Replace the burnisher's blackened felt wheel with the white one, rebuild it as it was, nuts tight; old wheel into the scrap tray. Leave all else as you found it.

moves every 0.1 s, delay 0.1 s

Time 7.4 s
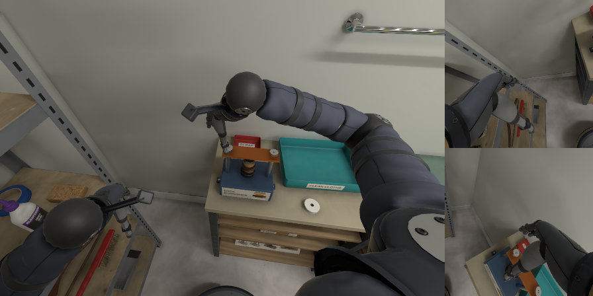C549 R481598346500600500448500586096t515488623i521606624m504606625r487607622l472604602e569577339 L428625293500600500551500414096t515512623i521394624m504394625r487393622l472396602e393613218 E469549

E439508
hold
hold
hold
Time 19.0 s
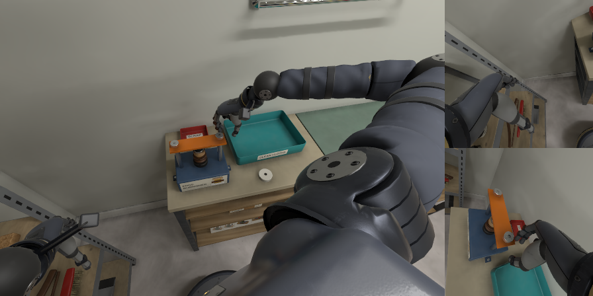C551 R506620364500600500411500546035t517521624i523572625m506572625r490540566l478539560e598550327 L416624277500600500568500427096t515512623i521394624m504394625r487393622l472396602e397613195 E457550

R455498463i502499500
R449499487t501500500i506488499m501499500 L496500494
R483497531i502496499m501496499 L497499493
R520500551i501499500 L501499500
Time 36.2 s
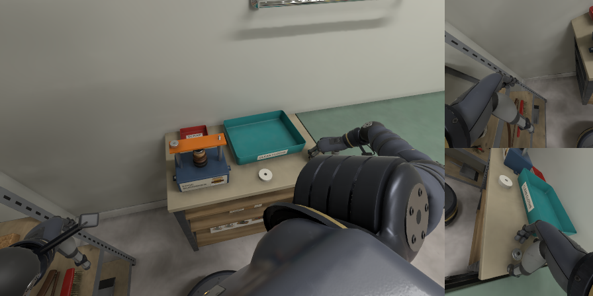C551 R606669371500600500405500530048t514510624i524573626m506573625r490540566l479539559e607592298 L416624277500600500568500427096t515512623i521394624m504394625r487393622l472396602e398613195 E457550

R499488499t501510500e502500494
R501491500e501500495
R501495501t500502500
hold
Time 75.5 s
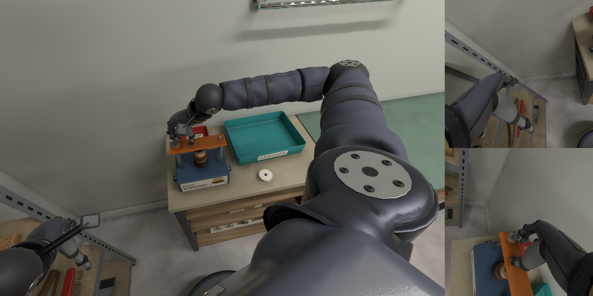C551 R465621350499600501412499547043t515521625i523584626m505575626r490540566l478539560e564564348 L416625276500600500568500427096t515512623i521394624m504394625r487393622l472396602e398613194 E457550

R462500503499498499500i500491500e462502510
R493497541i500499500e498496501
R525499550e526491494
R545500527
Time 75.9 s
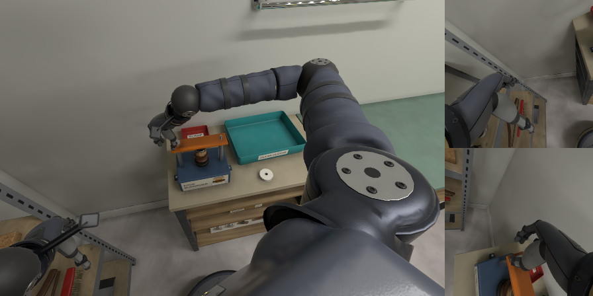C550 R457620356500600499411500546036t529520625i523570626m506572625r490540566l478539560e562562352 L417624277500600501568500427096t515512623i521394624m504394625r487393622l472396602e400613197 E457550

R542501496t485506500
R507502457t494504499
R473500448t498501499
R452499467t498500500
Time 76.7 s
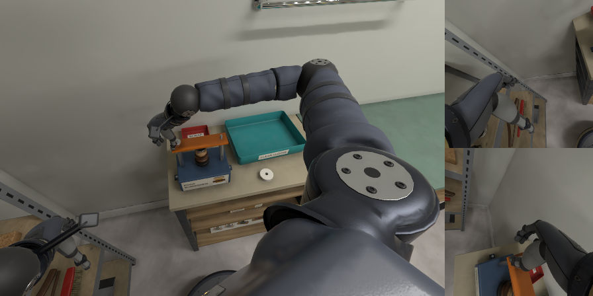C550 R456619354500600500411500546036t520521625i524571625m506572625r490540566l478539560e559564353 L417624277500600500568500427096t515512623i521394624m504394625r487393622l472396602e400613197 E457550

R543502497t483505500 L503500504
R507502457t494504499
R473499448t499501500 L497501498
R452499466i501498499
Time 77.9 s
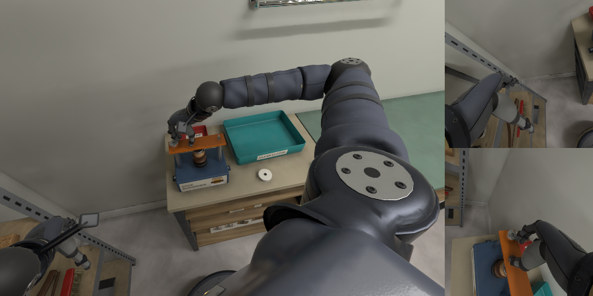C551 R467620351500600502413499549039t516521624i518579626m506572625r490540566l478539560e564563348 L416624276499600500568500427096t515512623i521394624m504394625r487393622l472396602e397613194 E457550

R456500496i504488499e460502511
R491497537
R527499550i500500499
R548501528t495500499i500501500
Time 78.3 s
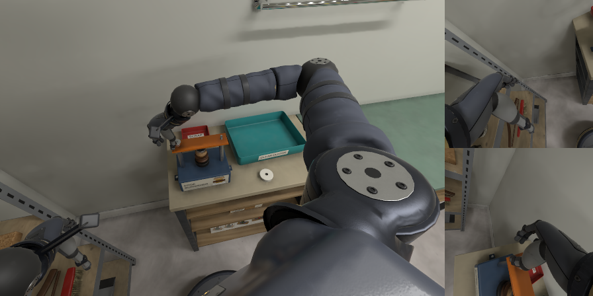C550 R457619356500600499411500546034t528522625i524571625m506572625r490540566l478539560e562563353 L417625277500600501568500427096t515512623i521394624m504394625r487393622l472396602e400613197 E457550

R545502498t479501500
R508502460 L501500503
R473500449t498500500e470506510
R451499466t501500500i501498500e452505515
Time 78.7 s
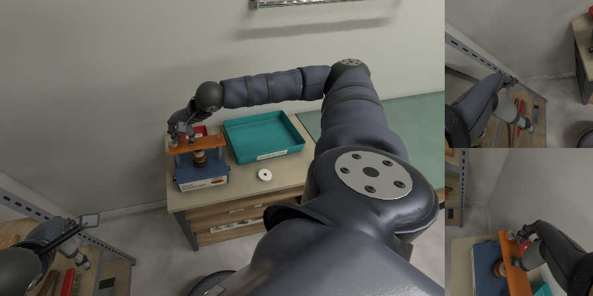C551 R466620352500600502413499549039t514522624i518579626m506572625r490540566l478539560e564563348 L416624276499600500568500427096t515512623i521394624m504394625r487393622l472396602e397613194 E457550

R456500495i502487499 L495500493
R491497537i501497500
R527499550
R547501528i501501500 L506499505
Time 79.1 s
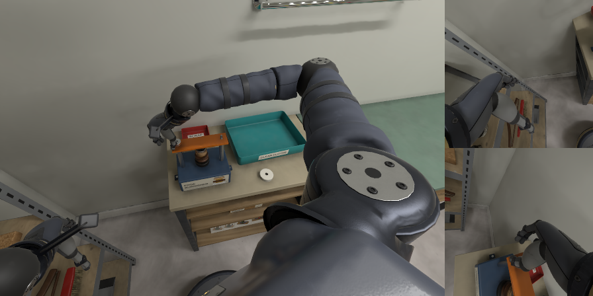C550 R457619356500600499411500546035t528521624i523571625m506572625r490540566l478539560e563563353 L417624277500600501568500427096t515512623i521394624m504394625r487393622l472396602e400613197 E457550

R545502498t483501501
R509502460t491503500 L501500503
R473499449t498501500e471505510
R451499466e452505515
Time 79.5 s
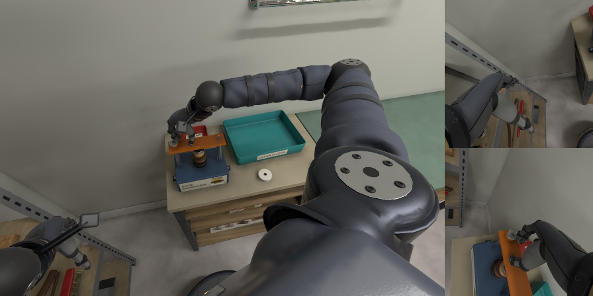C551 R468620353500600501412499548037t516521625i520574625m506572625r490540566l478539560e568562347 L416624276499600500568500427096t515512623i521394624m504394625r487393622l472396602e397613195 E457550

R455500495i504487499e460504511 L495501493
R490497537i501497500e496498501
R527499550e527494493
R548502528i500501500e543491488 L505499505
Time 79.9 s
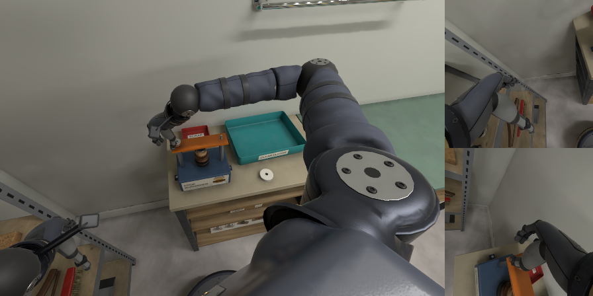C550 R456620354500600500411500546035t519521625i524571625m506572625r490540566l478539560e559564353 L417625277500600500568500427096t515512623i521394624m504394625r487393622l472396602e400613197 E457550

R545503498t479501500e540494487 L504500505
R508501460
R474499449t498501500
R452499466t501500500i501497500
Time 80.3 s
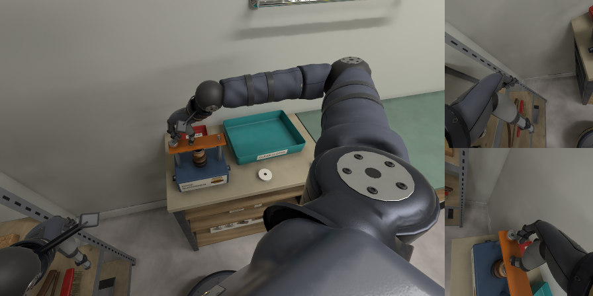C551 R466619351499600501413499548040t514521624i519582626m506572625r490540566l478539560e564562348 L416624276499600500568500427096t515512623i521394624m504394625r487393622l472396602e397613194 E457550

R458500498i501488499 L496500493
R492498539i501497500
R527500551i501500500
R547501527e541490488
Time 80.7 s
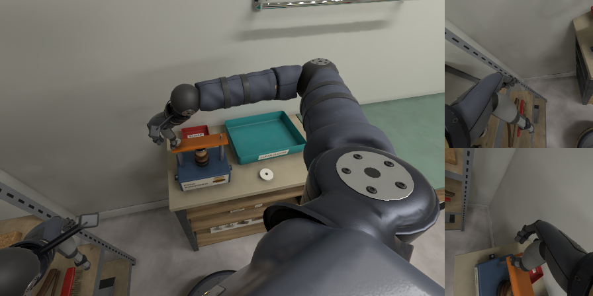C550 R457619356500600499411501546039t526518624i523571625m506572625r490540566l478539560e563563352 L417624277500600501568500427096t515512623i521394624m504394625r487393622l472396602e400613197 E457550

R539501494t490509499 L502500504
R505501456t497503500 L499500501
R473499447t499501500 L497500497
R453499467
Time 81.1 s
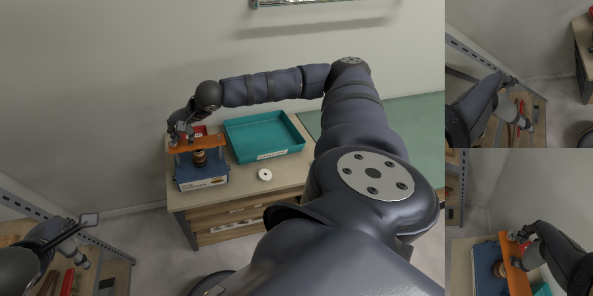C551 R466619351499600501412499548042t515521624i520584626m506573625r490540566l478539560e564562349 L416623276500600500568500427096t515512623i521394624m504394625r487393622l472396602e397613195 E457550

R461501502i502491499
R494498541i500498500
R527500551e526490494
R546501527
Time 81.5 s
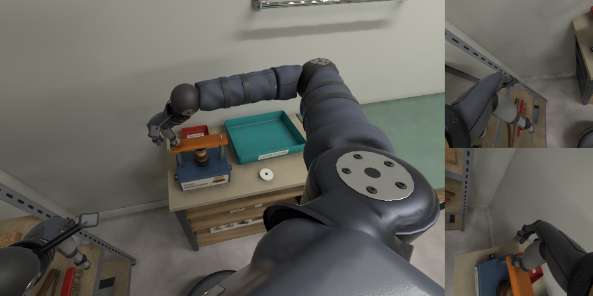C550 R457618355500600499411500546036t529521624i524572625m506572625r490540566l478539560e562562352 L417624277500600500568500427096t515512623i521394624m504394625r487393622l472396602e399613197 E457550

R543503497t483504501
R507502459t494504500 L501500503
R473499449t498501500 L498501499
R452499467t499500500
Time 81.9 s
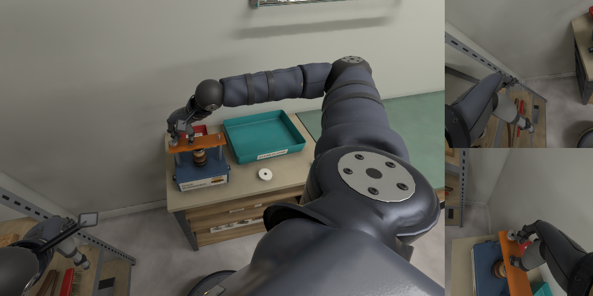C551 R466618351500600502413499549039t516522625i518579626m506572625r490540566l478539560e564562348 L416623276499600500568500427096t515512623i521394624m504394625r487393622l472396602e397613195 E457550

R458501498i503489499 L495500493
R492498538i501498500
R523500548e521491495 L504499502
R527502517t495500500e522495494
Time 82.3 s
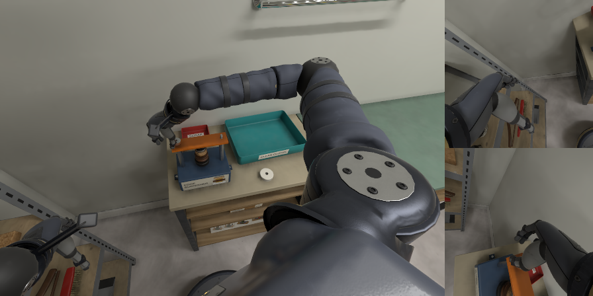C550 R456618354500600500411500546035t519521625i524571625m506572625r490540566l478539560e559563353 L417623277500600500568500427096t515512623i521394624m504394625r487393622l472396602e400613197 E457550

R519504490t482499501e514501495 L503500504
R505503486t486506499e506501498
Rt496502499
R497499497t499501500
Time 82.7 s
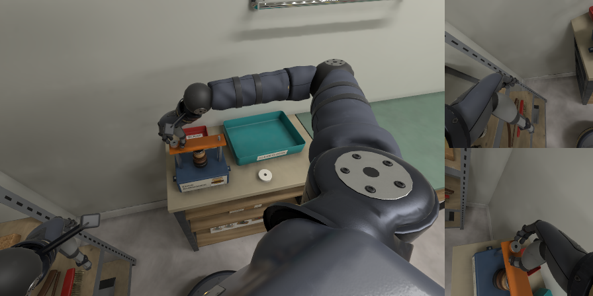C551 R462620353500600500411500546036t515521624i524572626m506572625r490540566l478539560e563563350 L416625277500600500568500427096t515512623i521394624m504394625r487393622l472396602e398613195 E457550

L500499499
hold
hold
R500500500
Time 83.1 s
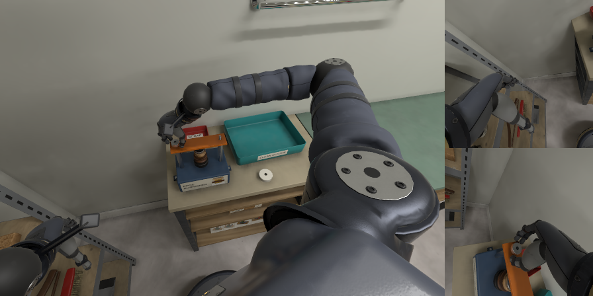C550 R461620353500600500411500546035t514522625i524572626m506572625r490540566l478539560e563563350 L416624277500600500568500427096t515512623i521394624m504394625r487393622l472396602e398613195 E457550

hold
hold
Rt500502500i500497500m500499501
Rt500506500i500494500m500496501
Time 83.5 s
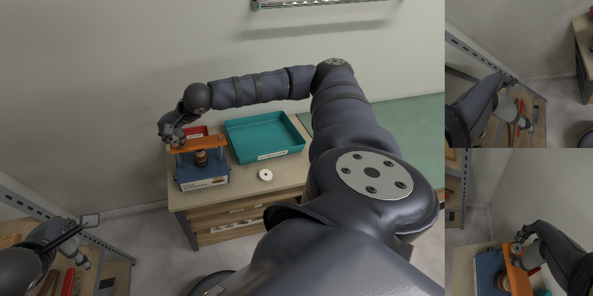C550 R462620353500600500411500546035t515522625i524572626m506572625r490540566l478539560e564563350 L416624277500600500568500427096t515512623i521394624m504394625r487393622l472396602e398613196 E457550

Ri500493500m500495500
Rt500505500i500493500m500494500
Rt500505500i500493500m500494500
Rt501500500i500498500m500495500
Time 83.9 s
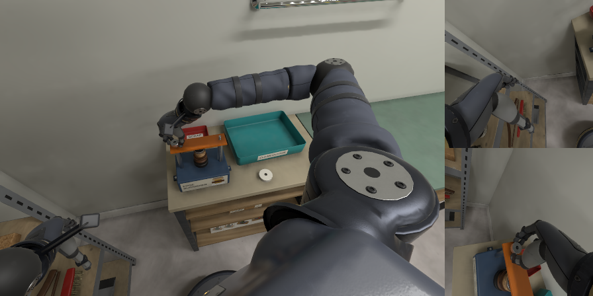C550 R462620353500600500411500546024t515527625i524565626m506566626r490540566l478539560e564563350 L416624277500600500568500427096t515512623i521394624m504394625r487393622l472396602e398613195 E457550

Ri499499499m500494499
Rt501505499i499495499m500498499
Rt501512497i499492498m500497498r500500499l501501498
Rt500516496i499490498m500496498r500500497
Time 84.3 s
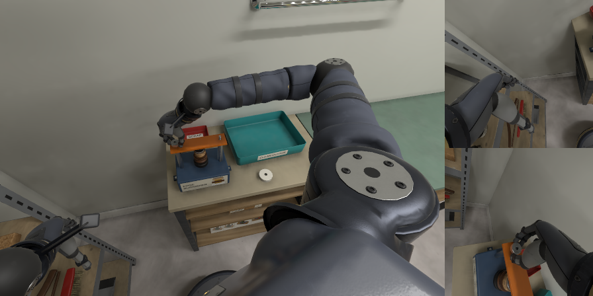C551 R462620353500600500411500546022t515526625i524563626m506563626r490540566l478539560e564563350 L416624277500600500568500427096t515512623i521394624m504394625r487393622l472396602e398613195 E457550

Rm500495498l501501497
R500499500500491500500r500500497
R500498500500479500500t502514496i498491497m499494498r500500497l501500498
R501497500500473500500r500500497l500500498
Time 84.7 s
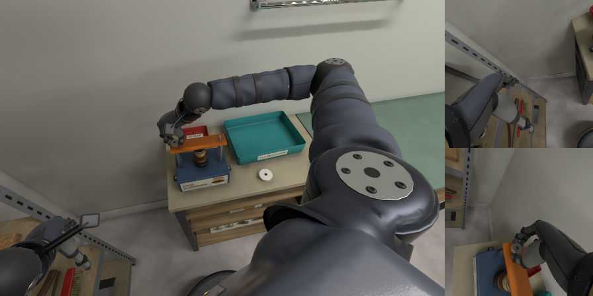C550 R462619353500600500407500537020t513528624i525562626m507563625r490540562l479540557e565562350 L416624277500600500568500427096t515512623i521394624m504394625r487393622l472396602e398613195 E457550

R501496500500472500500t503516496i498490497r500500497l500500498
R500494500500480500500t503517495i498489496m500492497r500500497l500500498
R500492500t503518495i498488496l500501498
R500492500500498500500r500501498l500501498
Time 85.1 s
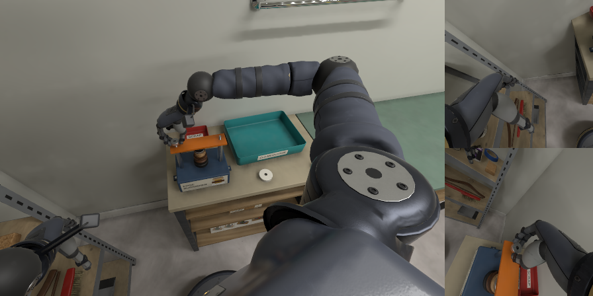C551 R462618352500600500400500506019t514528624i525563626m506563625r490540560l479540554e565561350 L416624277500600500568500427096t515512623i521394624m504394625r487393622l472396602e398613195 E457550

R500493500l500501498
R500495500r500501498l500501498
hold
hold
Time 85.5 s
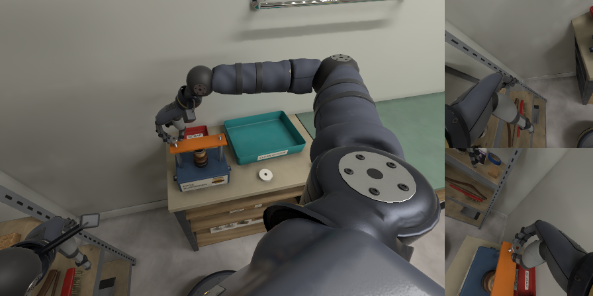C550 R462615353500600500400500504019t514528624i525562626m506563625r491541557l478541552e565561350 L416624277500600500568500427096t515512623i521394624m504394625r487393622l472396602e398613195 E457550

Rr499502499
hold
Re500511499
Re500520498
Re500523497
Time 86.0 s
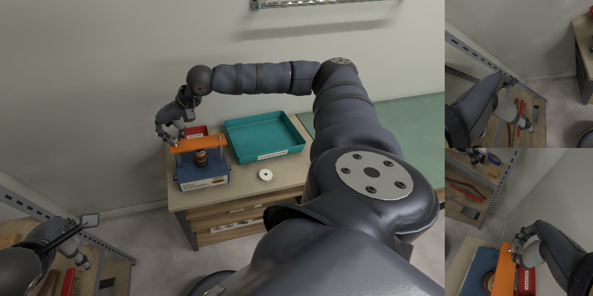C550 R462615353500600500400500504019t514528624i525562626m506563625r490543556l478542551e565564350 L416624277500600500568500427096t515512623i521394624m504394625r487393622l472396602e398613196 E457550

Re500524496
Re498523496
Re497521496
Re496523495
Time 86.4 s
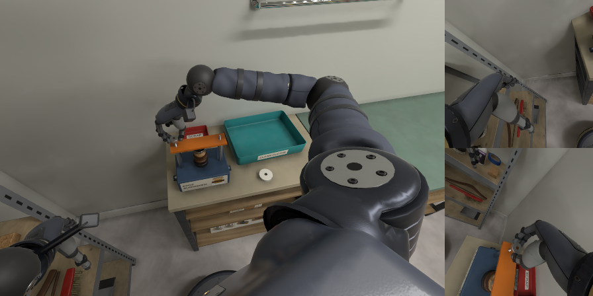C550 R462615353500600500400500504019t514528624i525562626m506563625r490543556l478542551e565574348 L416624277500600500568500427096t515512623i521394624m504394625r487393622l472396602e398613196 E457550

Re494525494
Re494527493
Re492528492
Rt504518495e490529490
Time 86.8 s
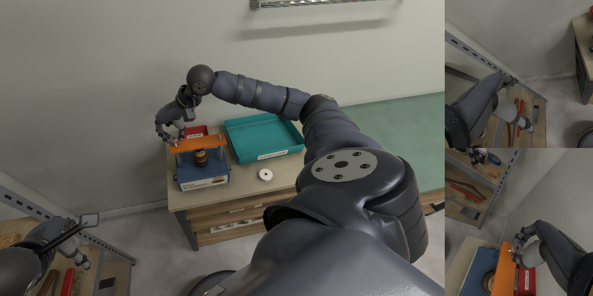C550 R462614353500600500400500504019t514528624i525562626m506563625r490543556l478542551e562586345 L416624277500600500568500427096t515512623i521394624m504394625r487393622l472396602e398613196 E457550

Re488529489
Re486530488
Re483530486
R499499499e480530484
